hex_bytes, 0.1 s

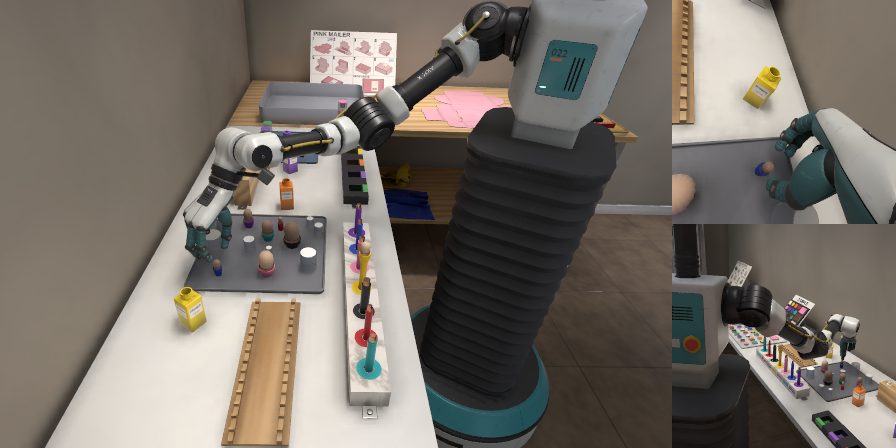R -240 547 680, 1 100 0, -61 1 -80, 33, tips 15 23 124, 23 71 125, 6 71 125, -10 40 66, -21 39 59. Base. Camera 620, 2 57 82, 100 -3 0

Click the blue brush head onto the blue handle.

800800800800800800A84800800800800800800800800800800800800800800800800800800
